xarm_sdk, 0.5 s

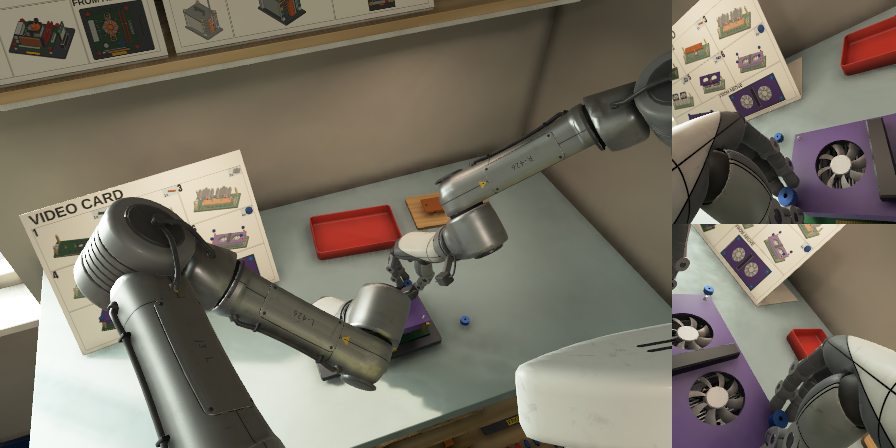R 603 -88 906, -1 -1 -100, 85 53 -1, 14, tips 16 37 133, 26 66 134, 6 66 135, -11 46 61. L 525 93 906, 0 0 -100, -85 -53 0, 17, tips 16 -33 134, 26 -66 135, 7 -68 136, -11 -45 63. Base. Camera 33 223 1734, 67 -19 -72, -31 -95 -3
right.set_servo_cartesian([603.1, -88.3, 905.8, -179.6, 0.1, 121.9])
right.set_gripper_position(112)
right.move_thumb(16.3, 36.5, 133.0)
right.move_index(25.7, 66.5, 134.5)
right.move_middle(5.7, 66.3, 134.6)
right.move_ring(-10.8, 46.2, 60.9)
left.set_servo_cartesian([524.5, 93.3, 905.6, 179.8, 0.1, -58.3])
left.set_gripper_position(143)
left.move_thumb(15.7, -33.2, 134.4)
left.move_index(25.9, -65.8, 135.1)
left.move_middle(7.1, -67.7, 135.5)
left.move_ring(-10.5, -45.4, 63.0)
base.move(0.0, 0.0, 0.0)

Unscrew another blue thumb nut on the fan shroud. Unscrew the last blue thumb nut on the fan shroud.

right.set_servo_cartesian([604.0, -84.4, 905.8, -179.9, 0.2, 58.2])
right.set_gripper_position(178)
right.move_thumb(16.0, 32.2, 133.6)
right.move_index(25.7, 69.3, 134.6)
right.move_middle(6.7, 70.0, 135.0)
right.move_ring(-10.7, 44.5, 67.7)
left.set_servo_cartesian([524.9, 95.6, 905.3, 179.8, -0.3, -121.6])
left.set_gripper_position(200)
left.move_thumb(14.9, -29.8, 134.4)
left.move_index(25.0, -70.7, 135.2)
left.move_middle(7.0, -71.4, 135.4)
left.move_ring(-10.5, -43.8, 69.8)
